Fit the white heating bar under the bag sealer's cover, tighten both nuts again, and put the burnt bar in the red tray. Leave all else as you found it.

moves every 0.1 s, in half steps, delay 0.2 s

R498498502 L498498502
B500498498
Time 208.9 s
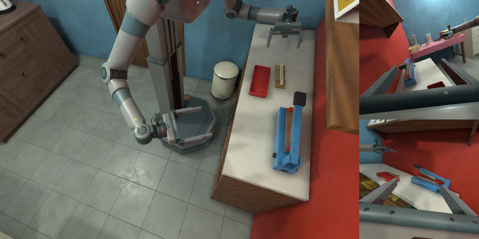C558 R519656348597507523523500403128e415635406 L627643450458507410411519543128e582643553

B500491493
B501482485
B501473478
B501465470
B501456464
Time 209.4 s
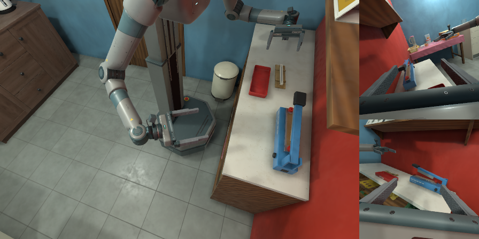C558 R515655345598507521521499402128e412635405 L625643445456506410412519544128e582643548

B501449458
B500444453
B500439448
B500434445
B500431442
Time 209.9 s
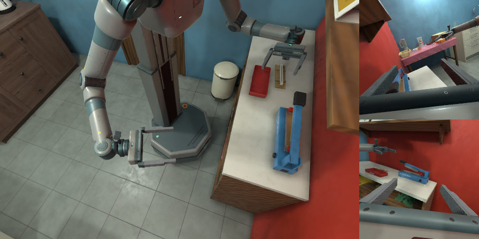C558 R481656319600507505505500400128e391635397 L605643401443507418420519558128e579643515

B500429440
B500428439
B500428440
B499429441
B500432443
